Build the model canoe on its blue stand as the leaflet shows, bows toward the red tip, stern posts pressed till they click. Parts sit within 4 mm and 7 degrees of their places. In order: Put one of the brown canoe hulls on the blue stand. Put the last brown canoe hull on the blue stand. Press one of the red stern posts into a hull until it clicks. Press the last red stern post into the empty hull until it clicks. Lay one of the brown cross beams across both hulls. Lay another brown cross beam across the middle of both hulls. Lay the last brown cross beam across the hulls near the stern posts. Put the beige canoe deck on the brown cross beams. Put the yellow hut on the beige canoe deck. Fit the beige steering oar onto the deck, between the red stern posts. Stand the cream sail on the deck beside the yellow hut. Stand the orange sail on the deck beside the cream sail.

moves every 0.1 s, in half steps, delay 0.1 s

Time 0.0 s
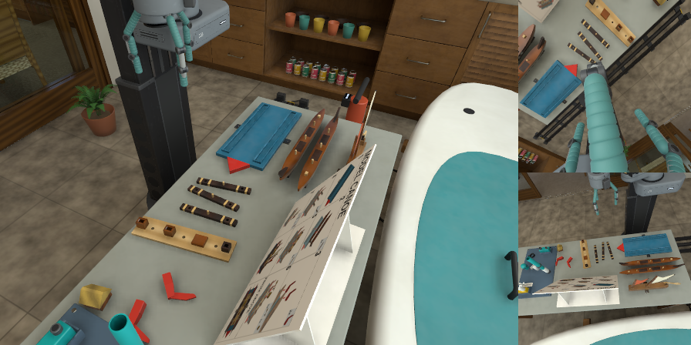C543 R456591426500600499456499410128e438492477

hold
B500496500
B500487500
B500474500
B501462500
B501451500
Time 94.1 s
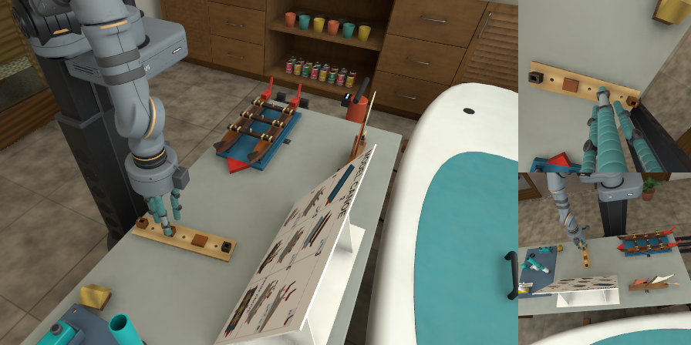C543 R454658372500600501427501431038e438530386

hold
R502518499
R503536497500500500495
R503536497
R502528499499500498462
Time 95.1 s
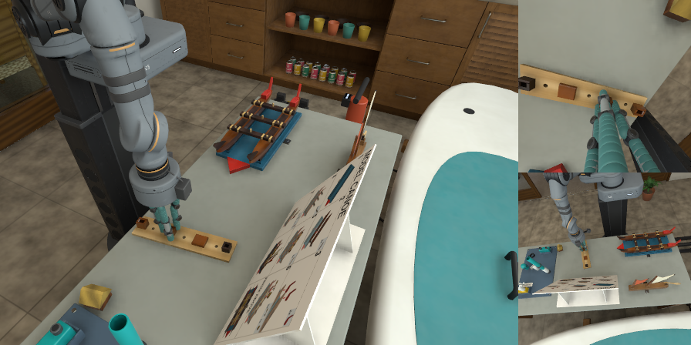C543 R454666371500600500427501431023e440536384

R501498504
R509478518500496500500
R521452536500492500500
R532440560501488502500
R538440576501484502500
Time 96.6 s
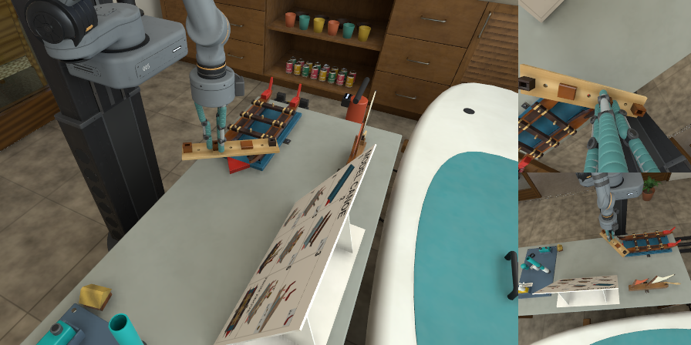C543 R483636425500600500472500404023e456511427

R550504596502450499500
R550510596502448499500
R550514596502448499500
R550518596502446499500e542530559
R549522592501446498500
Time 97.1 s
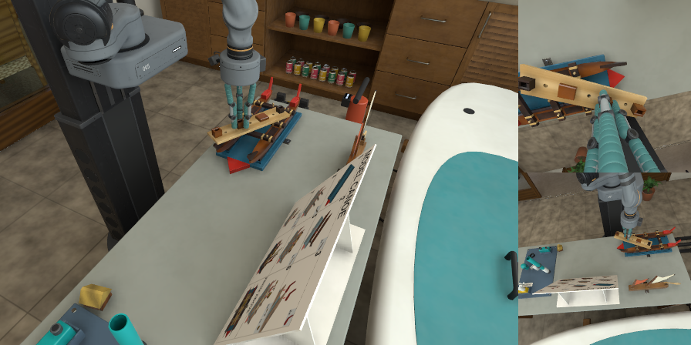C543 R497639452499600500520500402023e469516444

R545524585501448498500
R536520569501460498500
R526514549502472499500
R513506523502484499500
hold
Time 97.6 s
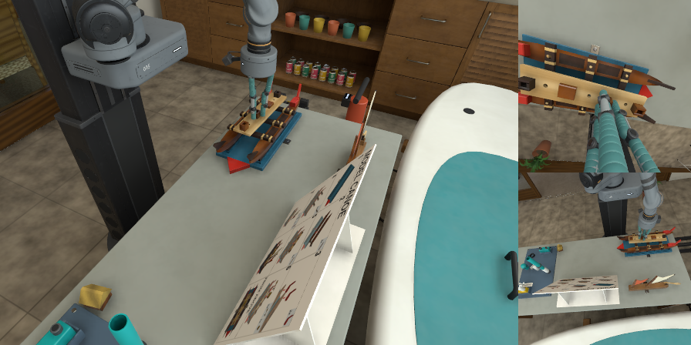C543 R506644471499600500556500417023e477522455

hold
hold
R500508500
R500516500
R500518500
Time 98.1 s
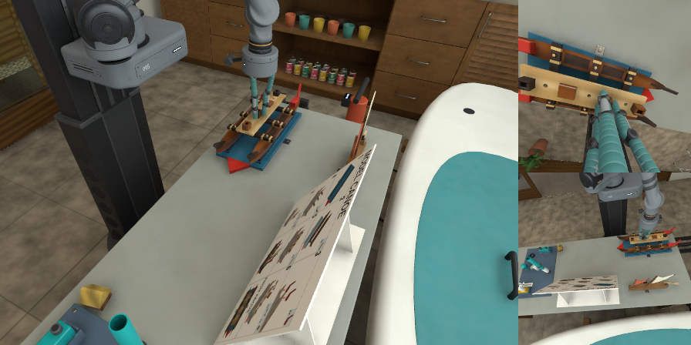C543 R506645471500600500557500418023e478523455

R500516500
R500516500
R500514500
R502508499
hold
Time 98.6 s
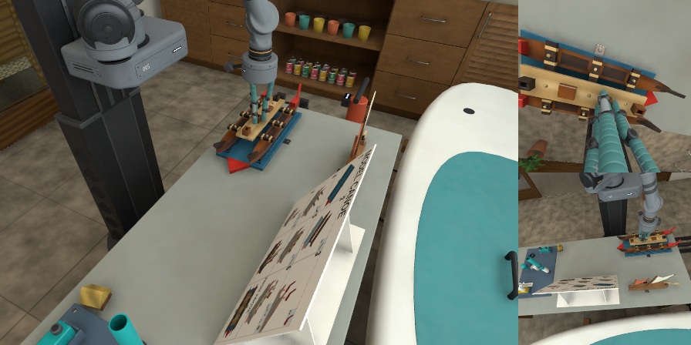C543 R506649471500600500557500418023e479526456

R500502500
hold
R500502500500500500513
hold
R500500500
hold
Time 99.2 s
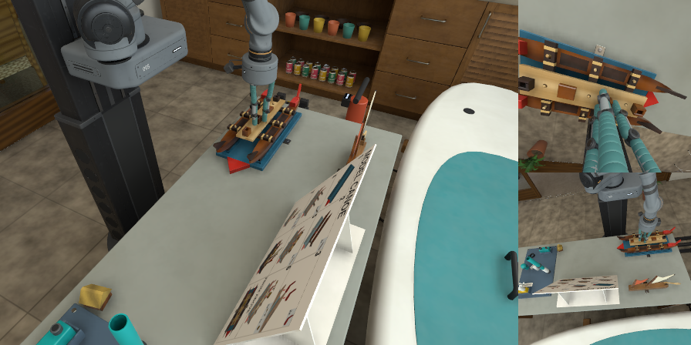C543 R507650471500600500557500418031e479526456

hold
hold
R499494498
R499466496500502500500
R492442488500508500533
R475446457500528500500
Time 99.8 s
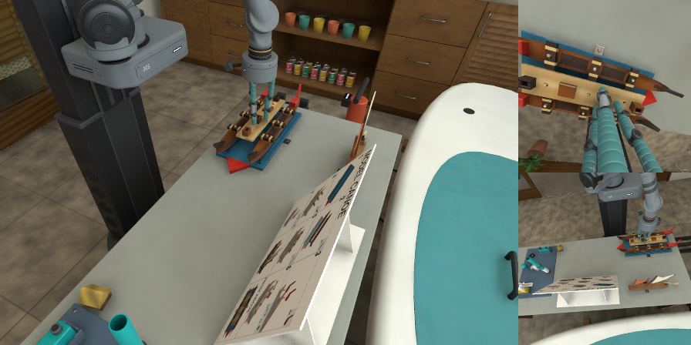C543 R507646471500600500556500417036e478523455

R459464429500546500500
R451480416500556500500
R451488416499558502500
R454490418499558502500e454488449
R454490419498558501500e453486451
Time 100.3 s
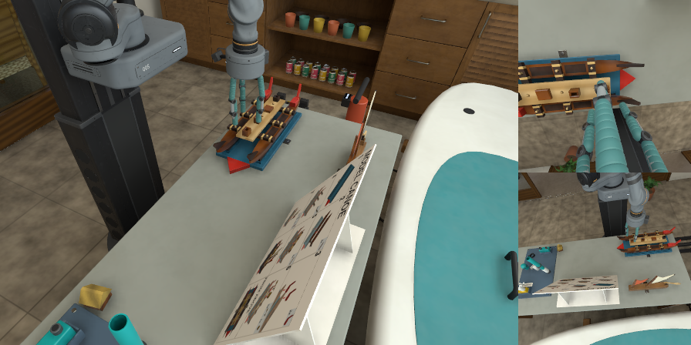C543 R495637450500600500512500401069e463513439

R453488422500558500500e457484452
R455490421500558500500
R457492421499558502500
R454494419499558502500
R452498418498558501500
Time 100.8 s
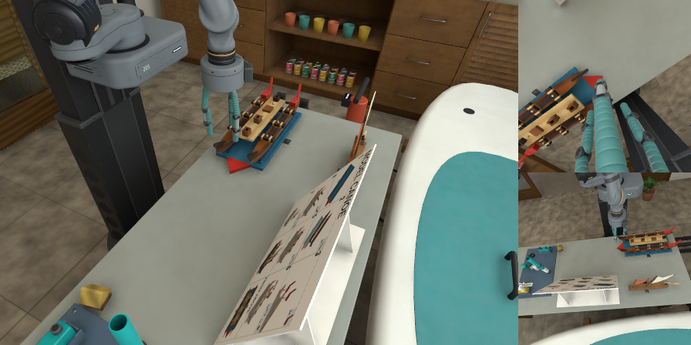C543 R483634428500600501457501410069e451509426

R451500416498558501500
R453502416500556500500
R451506416500556500500
R451510416499558502500
R451510416499558502500
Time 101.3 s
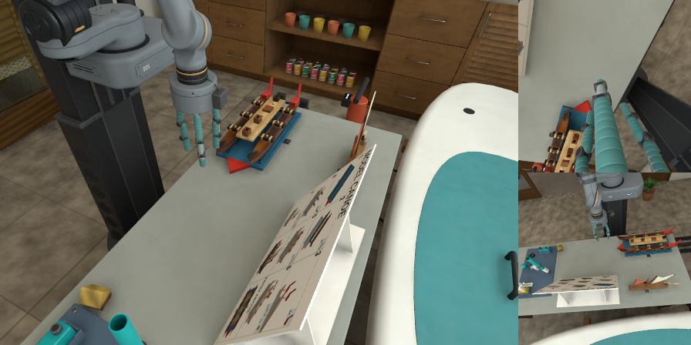C543 R469635405500600501416501446069e441509412

R453512416498558501500
R452516418498558501500e462520453
R454516418498558501500e467520451
R454516418498558501500e476516444
R456520419498556501500
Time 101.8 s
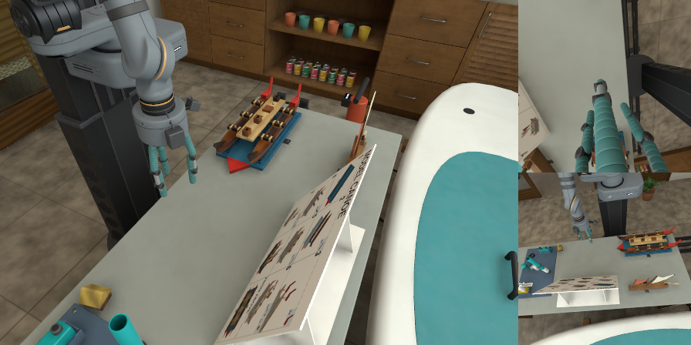C543 R457638384500600501400500494069e434513400

R456522419496556501500
R452522420496558501500
R454522419498558501500
R454524418498558501500
R456526417498556501500
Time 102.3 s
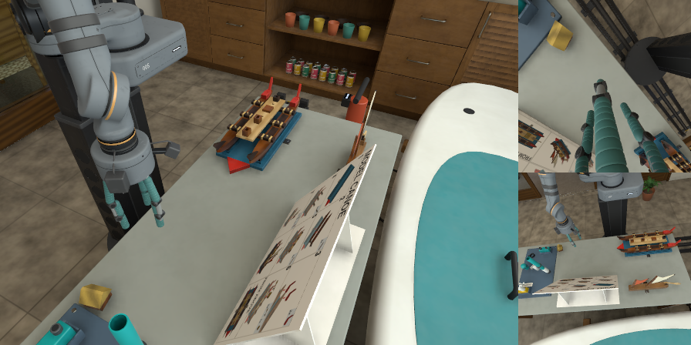C543 R442645359500600501415500553069e424522382

R454528419498556501500
R454528418498558501500
R454528418498556501500
R457528423496550501500e473544462
R466522439496538501500e478538473
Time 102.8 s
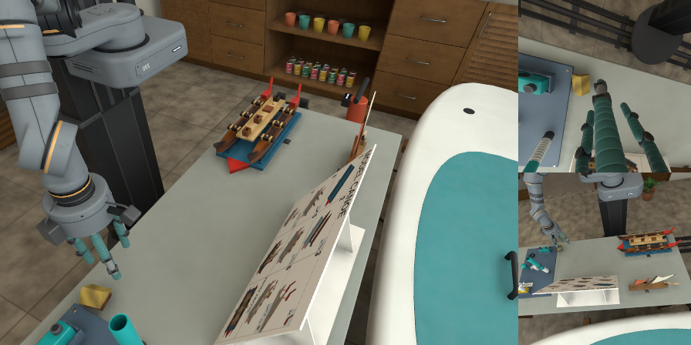C543 R430652339501600501450499587069e417531371

R475514455498528501500e484528480
R489508476498514501500e493518490
hold
R502500499
hold
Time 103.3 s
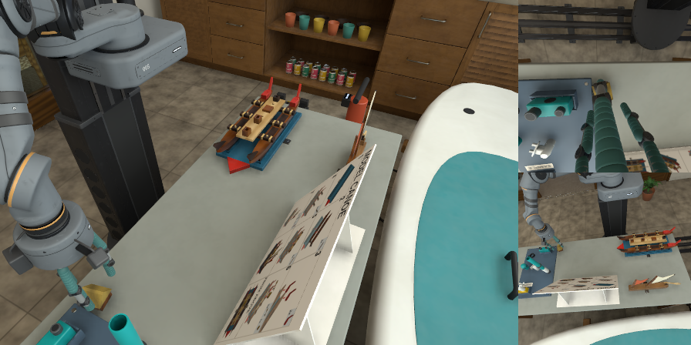C543 R425655329500600500471500596069e413538366

R500504500
R499524498
R499546496500500500493
R501548498
R502538499500500500460
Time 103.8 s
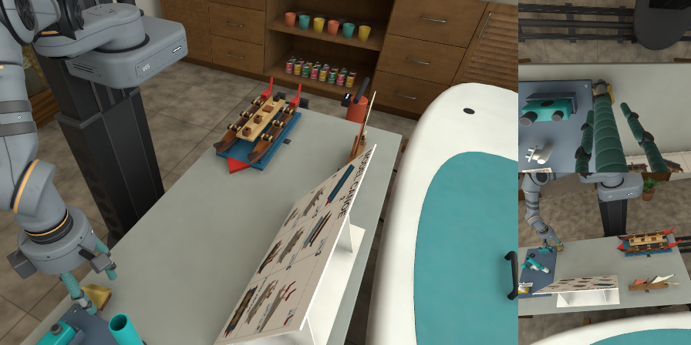C543 R424661329500600500471500596069e413542365

R500520500498500501460
R499506498498500501460
R500502500500500500490
R500502500500500500490
R500502500500500500490
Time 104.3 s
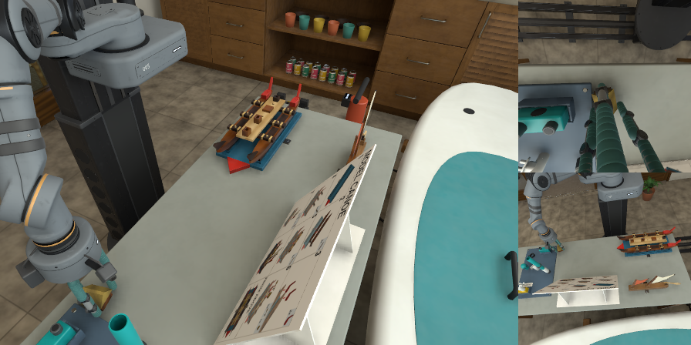C543 R425666328500600500471500596051e414546363

R501498504500498500500
R510482520500494500500
R522462542500490500500
R538458566500484500500
R546464582502480499500
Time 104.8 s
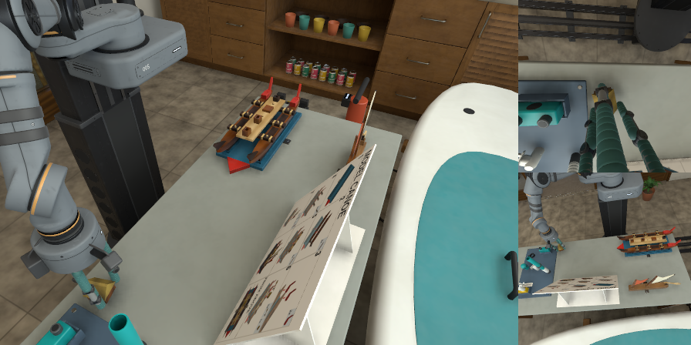C543 R428661334500600499465501594051e417537369

R550468590502480501500
R551468592502480501500e538456554
R549468590502478499500e531458558
R549466590502478499500
R549468590502478499500
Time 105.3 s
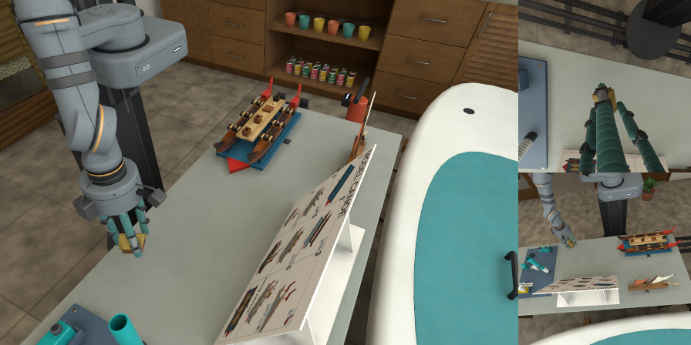C543 R441652357500600499449501586051e425526380

R551470592504478501500
R553470591504478501500
R553470591502478499500
R551474592502478499500
R551476592502478501500e531476564
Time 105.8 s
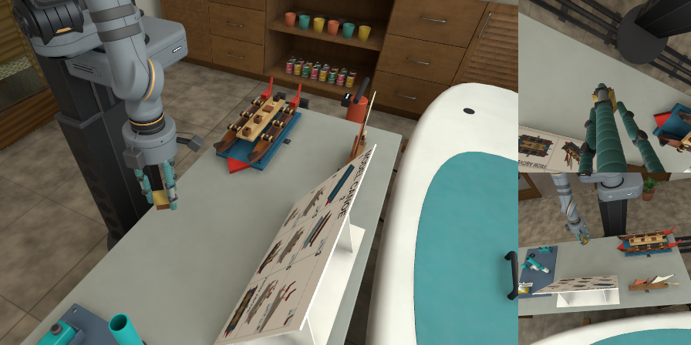C543 R455644382500600499432501573051e436516397

R553480591502478501500
R553482593502478499500
R553484593502478499500
R553486593502478499500
R553488593502478499500
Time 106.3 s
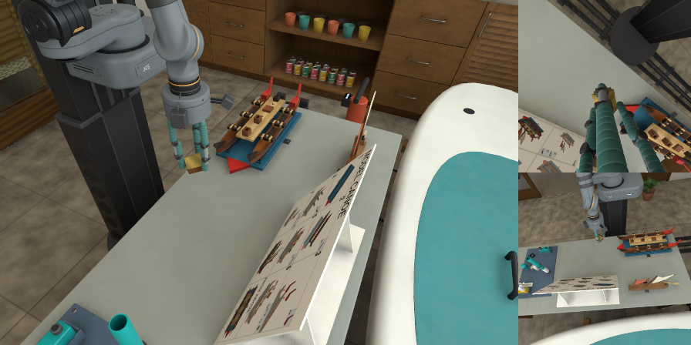C543 R471638410500600499417500556051e448510418

R553492593502478499500
R554494595502478499500
R554496595500478500500
R554500595500476500500e535512559
R553502593502476499500e532514553
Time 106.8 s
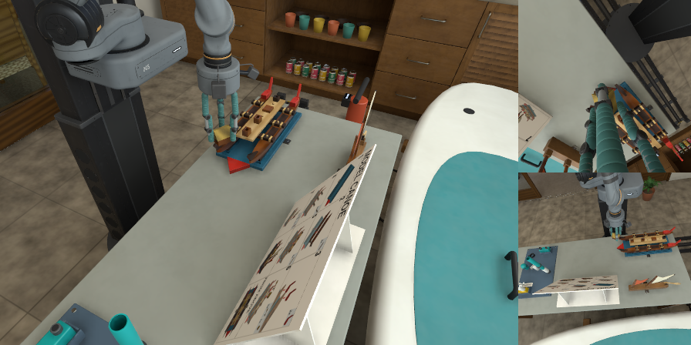C543 R485636436500600499407500537051e458511434

R552504593502478499500
R553506593502478499500
R554506595502476499500
R554506595502476499500
R553506593501478498500
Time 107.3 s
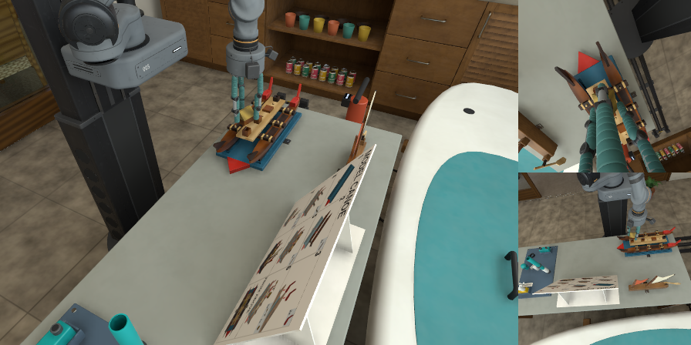C543 R500637462499600500401499515051e470516450

R552506593501478498500
R550506590501478498500
R547510584500480500500
R534520561500486500500
R520528534501492498500
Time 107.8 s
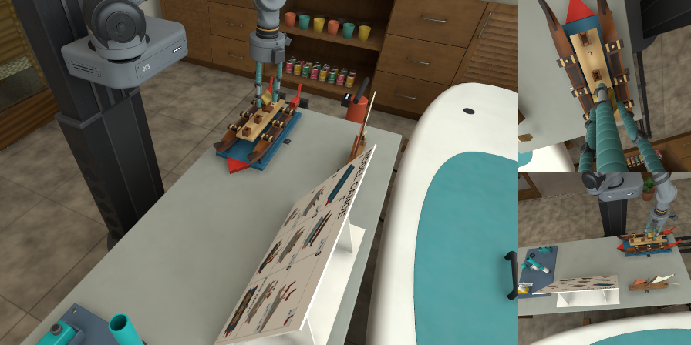C543 R512639485499600500400499496051e480522462

R508518512
hold
R500500500
hold
R500502500
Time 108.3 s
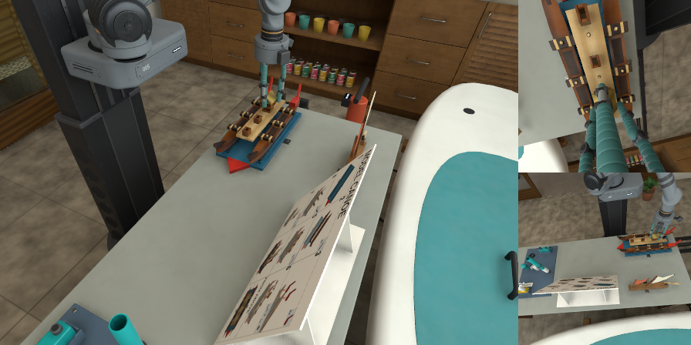C543 R515643489501600500400501493051e482526466

R499510498
R499518498
R501522498
R500520500
R500512500
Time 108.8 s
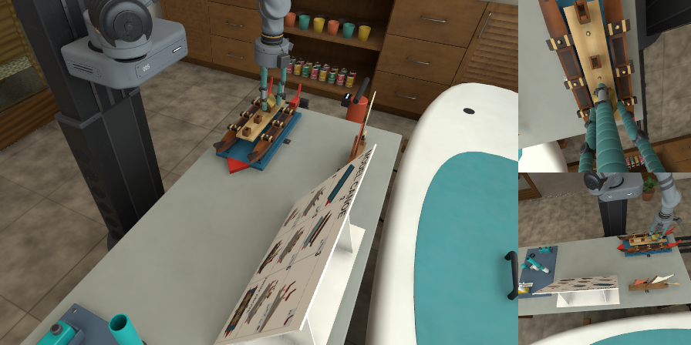C543 R515646489500600500400500493051e484528467

hold
hold
R500502500500500500514
hold
R500500500
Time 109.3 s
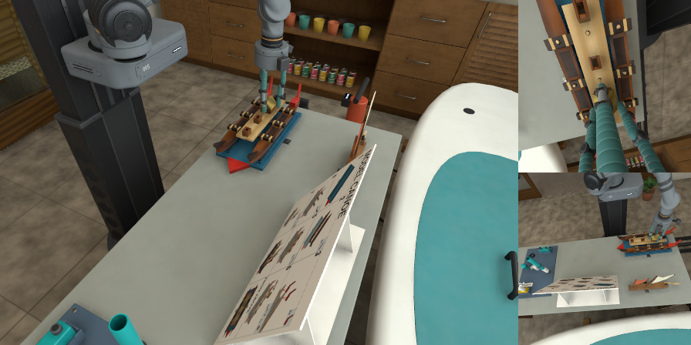C543 R515647489500600500400500493051e484529467

hold
hold
R500496500
R500474500
R500448500
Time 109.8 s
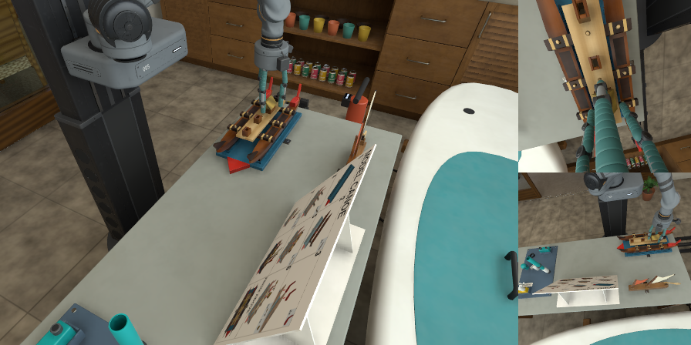C543 R515646489500600500400500493065e483527466

R500432500e477462484
R500428500
R500440500
R500456500
R500478500
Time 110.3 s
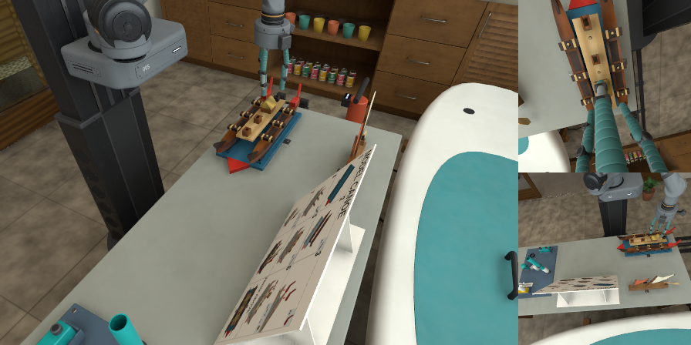C543 R515629489501600501400501493065e477517462

R500494500
hold
hold
B500503500
B500513500
B500527500
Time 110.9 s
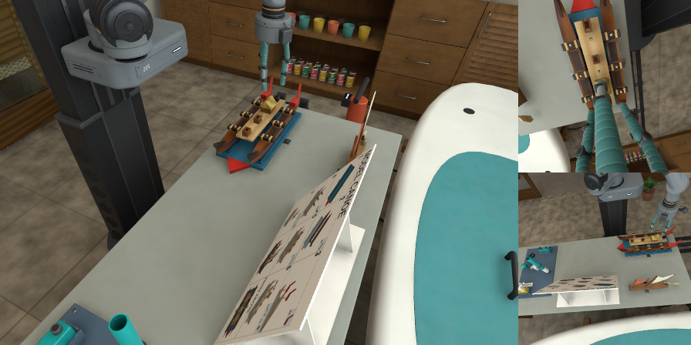C543 R515627489500600500400500493065e478517463

B500540500
B499550500
B499557500
B500560500
B500559500
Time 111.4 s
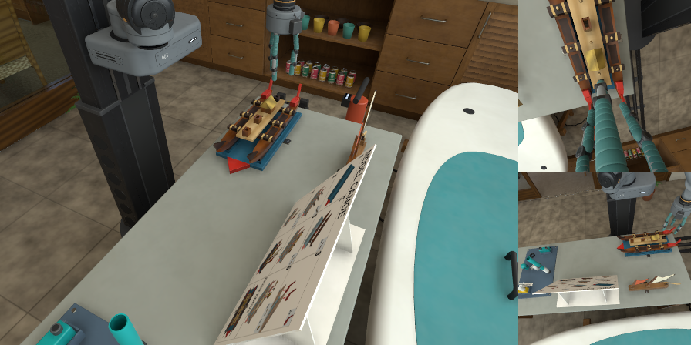C543 R525627510500600500400500493065e487517483

B499556500
B499549500
B500539500
B500526500
B500512500
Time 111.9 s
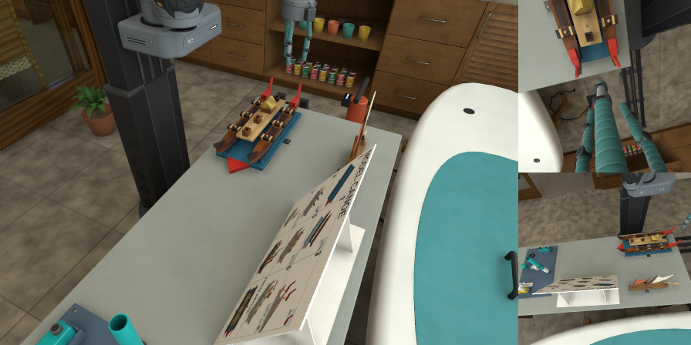C543 R538628536500600500400500493065e500517509

hold
hold
hold
hold
hold
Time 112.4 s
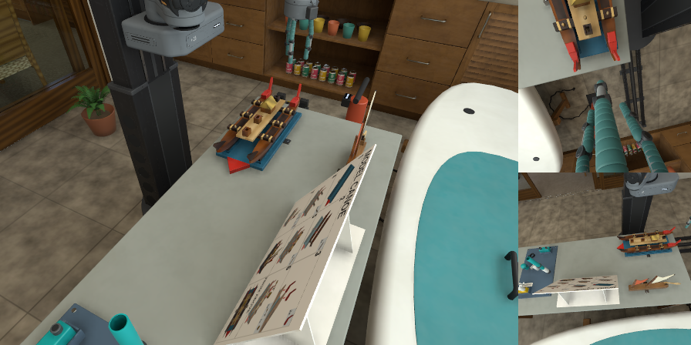C543 R539627538500600500400500493065e501517511

hold
hold
R514494475496504501467
R529490450492508500500
R544498427489512499500
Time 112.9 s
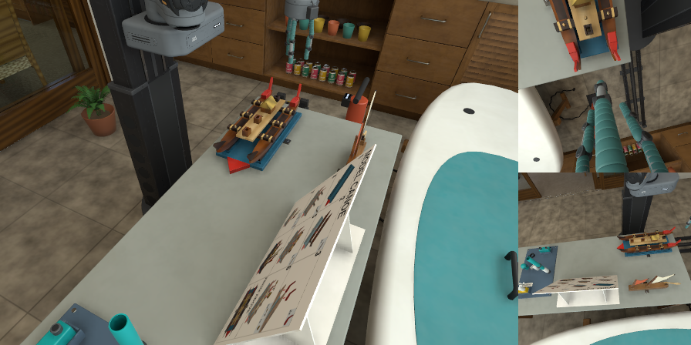C543 R541627535500600498400500495062e503517510

R552512412487516499500
R554518406485516500500
R554520406485516500500
R555520407485516500500
R555518407485514500500
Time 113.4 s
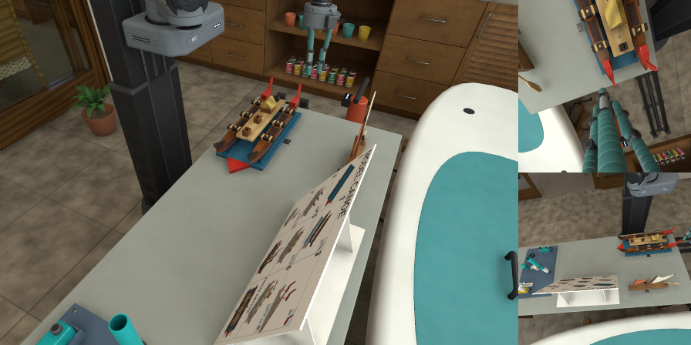C543 R554629513499599488400500508032e511521503

R557518407485514500500
R555520407485516500500
R554520406485516500500
R554518406485516500500
R555518407485514500500
